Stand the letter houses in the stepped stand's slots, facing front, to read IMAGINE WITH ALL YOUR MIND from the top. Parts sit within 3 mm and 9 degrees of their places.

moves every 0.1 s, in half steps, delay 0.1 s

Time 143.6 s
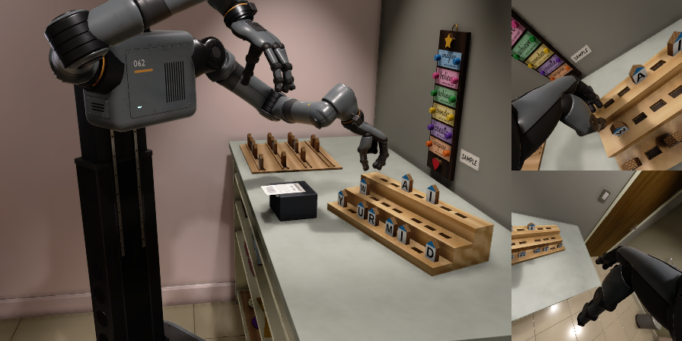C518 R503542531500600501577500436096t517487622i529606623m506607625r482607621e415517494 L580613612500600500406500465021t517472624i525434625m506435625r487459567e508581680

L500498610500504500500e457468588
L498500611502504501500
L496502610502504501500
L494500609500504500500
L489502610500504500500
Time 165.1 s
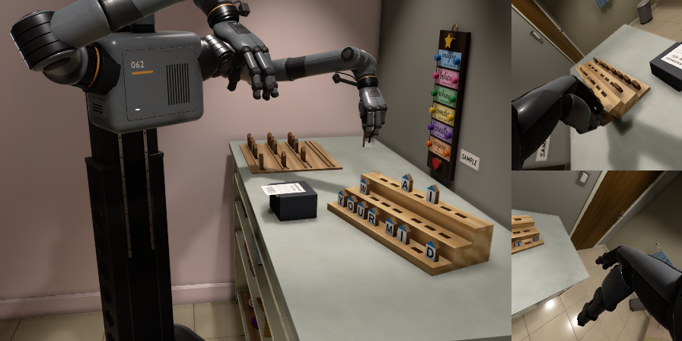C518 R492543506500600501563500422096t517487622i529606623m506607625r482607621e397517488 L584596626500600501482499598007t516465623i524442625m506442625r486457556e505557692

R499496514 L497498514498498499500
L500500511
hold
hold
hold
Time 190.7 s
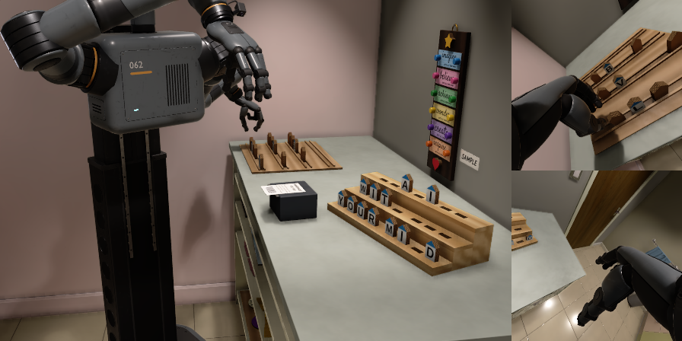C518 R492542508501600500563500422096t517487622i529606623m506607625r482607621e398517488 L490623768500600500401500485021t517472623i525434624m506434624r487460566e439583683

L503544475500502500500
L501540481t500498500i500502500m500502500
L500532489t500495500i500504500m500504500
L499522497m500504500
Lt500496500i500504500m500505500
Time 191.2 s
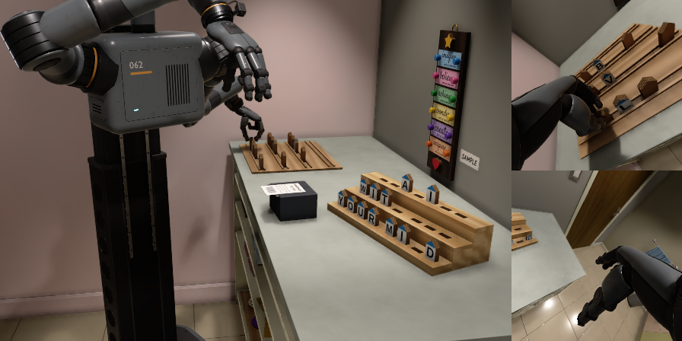C518 R492542508501600500563500422096t517487622i529606623m506607625r482607621e398517488 L491633763500600500401500485016t517469623i525437624m506437624r487460566e439587679

Lt500496500i500504500m500505500
L500500500i500504500m500505500
Lt500501500i500505500m500499500
Lt501492497i500504498m500503498r500500499
L500498500t502481493i499507497m500508496r500500497
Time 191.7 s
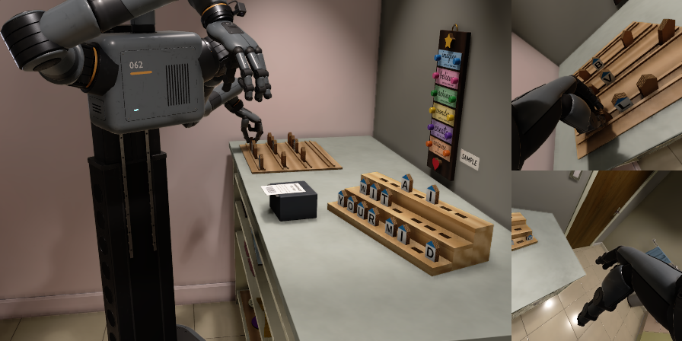C518 R492542507501600500563500422096t517487622i529606623m506607625r482607621e398517488 L491634763500600500401500486011t516468624i525441625m506440625r487460566e439587679

L500480500t503473489i499510495m500512494
L501458498500504500500t503476491m500511495r500500497
L504436491500526500500i499512496r500500497
L510422480500552500500r500500497e516472536
L520416465500572500500m500512495r500500497e530474539
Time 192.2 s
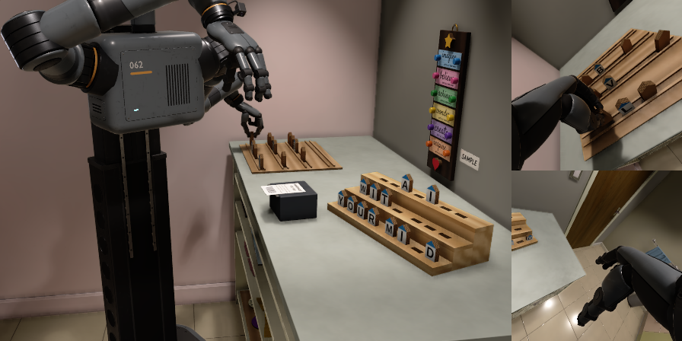C518 R492542507501600500563500422096t517487622i529606623m506607625r482607621e398517488 L491623762500600501400500498007t517464623i525441624m506441624r487460562e439583683

L534416447498584499500e520462542
L545426429497588501500i499512495r500499497e511460537
L550436415499588502500e517472528
L557448404500586500500e520482521
L561458397498586499500r500499499e513472522
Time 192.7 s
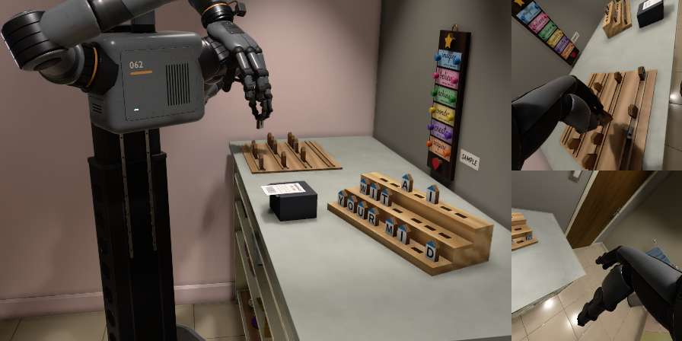C518 R492542508501600500563500422096t517487622i529606623m506607625r482607621e398517488 L502604744500600501427499568007t516465623i525441624m506441624r487459558e443576691

L566470392497582501500e514468525
L564478392497578501500e518468526
L564484390497576501500r500499499e526468527
L565488388498574499500e536466529
L568492387498568499500e548470525
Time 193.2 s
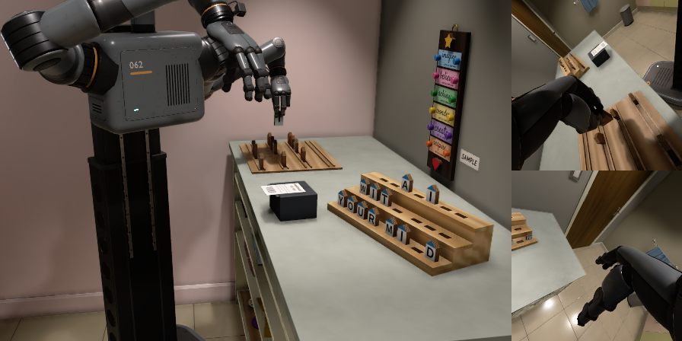C518 R492542508501600500563500422096t517487622i529606623m506607625r482607621e398517488 L519597716500600501491499600007t516464623i525441624m506441624r486458557e449567698

L567496389498564499500e560478521
L566498391498560499500e571484517
L564500390498556499500e579490512
L564502390500552500500e588490506
L564502390500548500500e594468507
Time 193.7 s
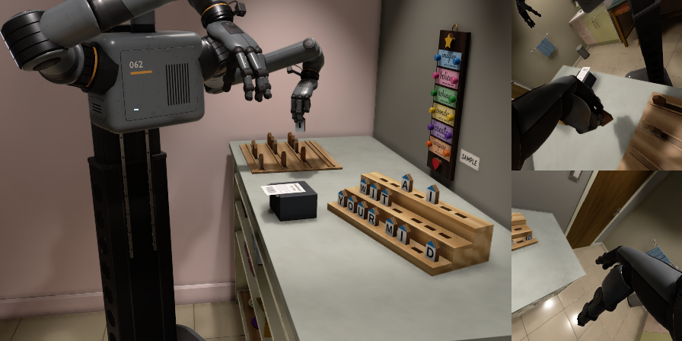C518 R492542508501600500563500422096t517487622i529606623m506607625r482607621e398517488 L537597686500600500546500589007t516464623i525441624m506441624r486457557e469563702

L564504392498544499500e597466499
L564506392498540499500e604474487
L566506392498536499500e607462479
L566506392498534499500e609458469
L564506392499530497500e609456457
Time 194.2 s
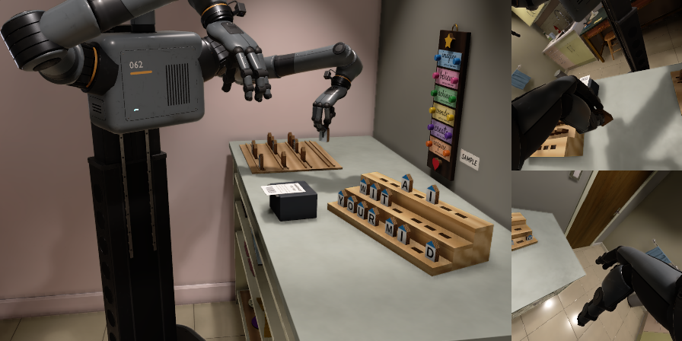C518 R492542508501600500563500422096t517487622i529606623m506607625r482607621e398517488 L555598657499600500576500565007t516464623i525441624m506441624r486457557e497552698

L564508390499526497500e605448446
L564508390498522499500e604448431
L561508393498518499500e595456421
L556506406500514496500
L548504420502510494500e558482433
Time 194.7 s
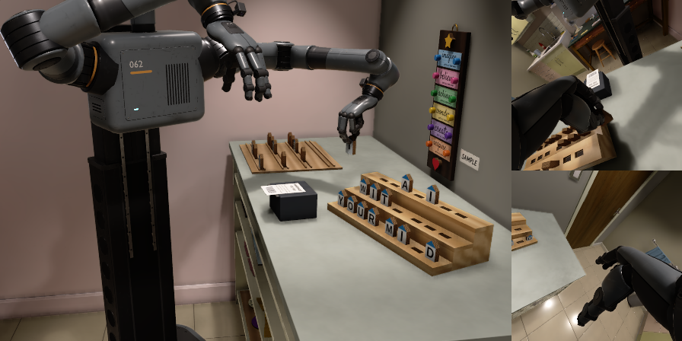C518 R492542507501600500563500422096t517487622i529606623m506607625r482607621e398517488 L571601629499600501589500547007t516464623i525441624m506441624r486457557e523540679

Re502498501 L544502427503506493500e548506437
L544502427505504491500e544528436
L543504422509504488500e542540431
L535502432509502488500
L523500451505500491500
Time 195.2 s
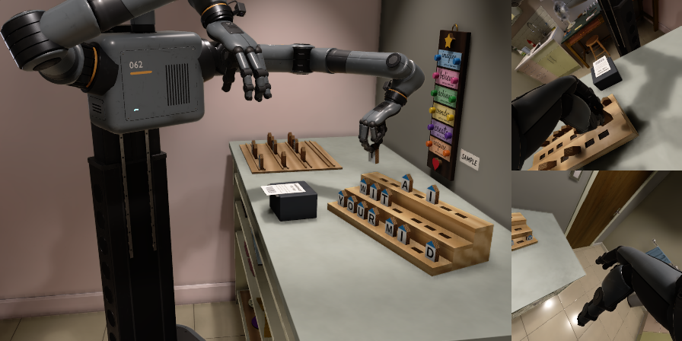C518 R492542508501600500563500422096t517487622i529606623m506607625r482607621e398517488 L583601609506600507591491541007t516464623i525441624m506441624r486457557e535546662

L512500475
L505500493501500498500
L500500500
L500500500
hold
